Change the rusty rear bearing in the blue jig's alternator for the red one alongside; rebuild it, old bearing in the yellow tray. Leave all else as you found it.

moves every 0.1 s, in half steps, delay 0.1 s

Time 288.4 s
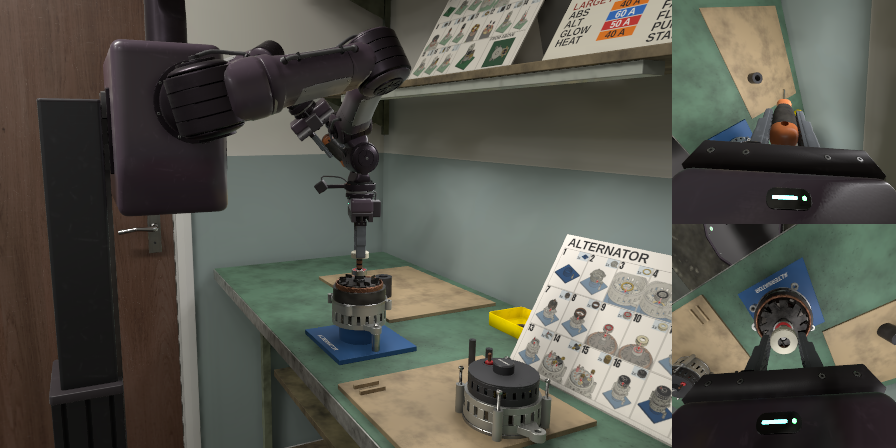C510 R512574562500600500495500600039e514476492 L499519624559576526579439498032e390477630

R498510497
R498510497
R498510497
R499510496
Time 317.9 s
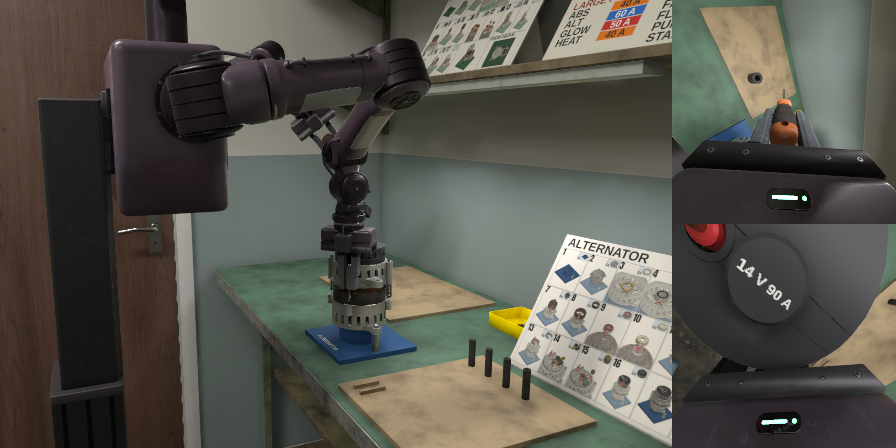C510 R505589545501600501593500464015e521482481 L499519624559576526579439498032e390477630

R499504498
R499504498
R499504498
R499504498
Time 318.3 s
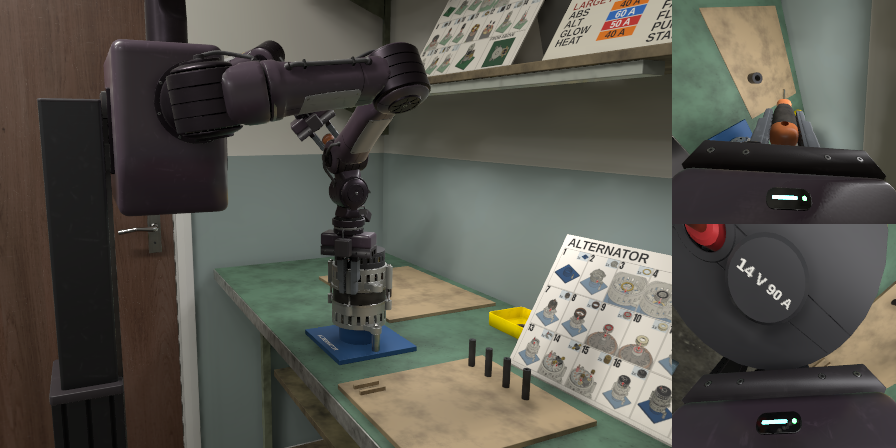C510 R505591545501600501593500464015e521483482 L499519624559576526579439498032e390477630

R500504500
R500502500
R500502500
R499492498
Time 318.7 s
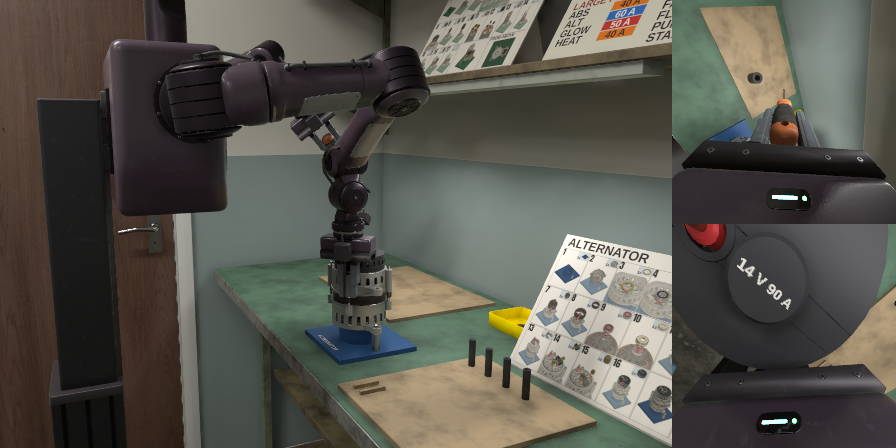C510 R505593545501600502593500464015e521485482 L499519624559576526579439497032e390477630

hold
hold
hold
hold
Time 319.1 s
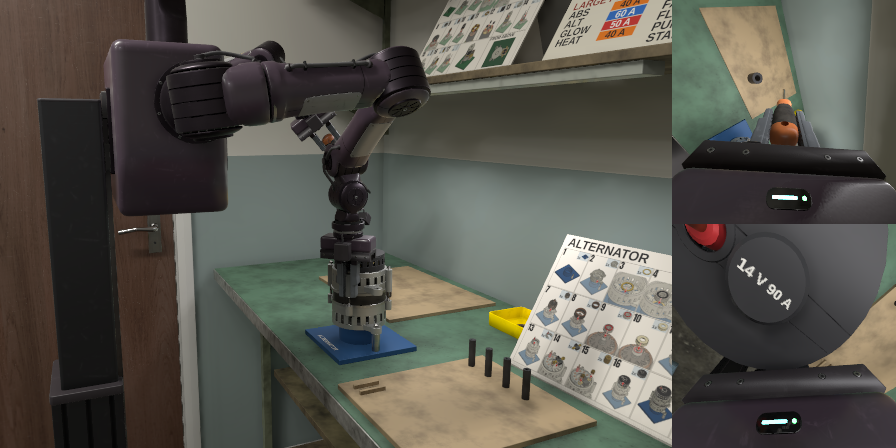C510 R505593545501600502593500464015e521485482 L499519624559576526579439498032e390477630

hold
R500498500498500501510
R500498500498502501507
hold
